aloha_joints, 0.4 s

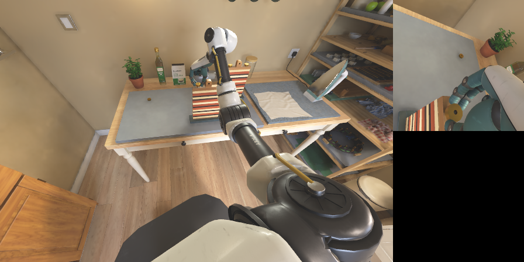R joints 62 24 71 44 -104 -37, 620 -351 295, 0 -1 -100, 76 65 0, 21, tips 15 27 125, 24 63 126, 6 63 126, -10 40 66, -22 40 60. Torso joints 340. Base. Head -29 49. Camera 81 -41 666, 55 -31 -78, -48 -88 2
[1.086, 0.419, 1.233, 0.770, -1.815, -0.648, 0.22, 0.015, 0.027, 0.125, 0.024, 0.063, 0.126, 0.006, 0.063, 0.126, -0.010, 0.040, 0.066, -0.022, 0.040, 0.060, 0.340, 0.000, 0.000, 0.000, -0.498, 0.850]

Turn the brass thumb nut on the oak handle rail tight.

[1.085, 0.420, 1.233, 0.769, -1.814, -0.646, 0.04, 0.016, 0.042, 0.121, 0.023, 0.058, 0.123, 0.006, 0.057, 0.123, -0.010, 0.040, 0.062, -0.021, 0.040, 0.057, 0.340, 0.000, 0.000, 0.000, -0.498, 0.849]
